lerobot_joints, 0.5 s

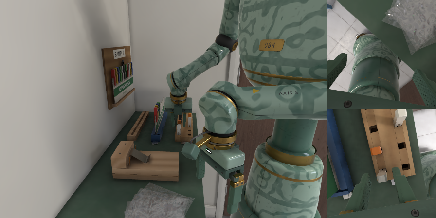R joints -22 28 -11 96 41 -94 -16, 171 -380 900, -13 -21 -97, -87 50 0, 36. L joints 8 0 -46 77 35 -98 75, 284 26 915, 0 0 -100, 0 -100 0, 110. Torso joints 618. Base. Camera 535 325 1245, -36 -87 -33, -92 39 -2
{"right_j1.pos": -22.0, "right_j2.pos": 28.4, "right_j3.pos": -10.9, "right_j4.pos": 96.1, "right_j5.pos": 40.6, "right_j6.pos": -94.1, "right_j7.pos": -15.6, "right_grip.pos": 33, "left_j1.pos": 7.6, "left_j2.pos": 0.2, "left_j3.pos": -45.7, "left_j4.pos": 76.8, "left_j5.pos": 35.4, "left_j6.pos": -98.3, "left_j7.pos": 74.7, "left_grip.pos": 100, "t1.pos": 617.8, "forward.pos": 0.0, "left.pos": 0.0, "turn_left.pos": 0.0}

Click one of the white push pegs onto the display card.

{"right_j1.pos": -20.7, "right_j2.pos": 28.0, "right_j3.pos": -12.3, "right_j4.pos": 92.2, "right_j5.pos": 38.7, "right_j6.pos": -90.1, "right_j7.pos": -17.1, "right_grip.pos": 33, "left_j1.pos": 7.6, "left_j2.pos": 0.2, "left_j3.pos": -45.6, "left_j4.pos": 76.8, "left_j5.pos": 35.4, "left_j6.pos": -98.2, "left_j7.pos": 74.7, "left_grip.pos": 100, "t1.pos": 617.8, "forward.pos": 0.0, "left.pos": 0.0, "turn_left.pos": 0.0}
